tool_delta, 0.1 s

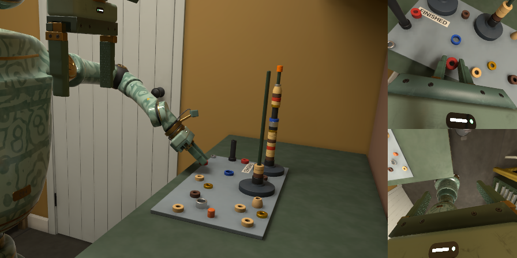R -159 68 534, 0 100 0, -28 0 -96, 110. L 52 373 1118, 73 68 -9, -11 0 -99, 27. Base. Camera 428, 1 24 97, 100 -6 0

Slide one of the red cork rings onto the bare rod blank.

R500500500 L544514480500500500489 B500500500
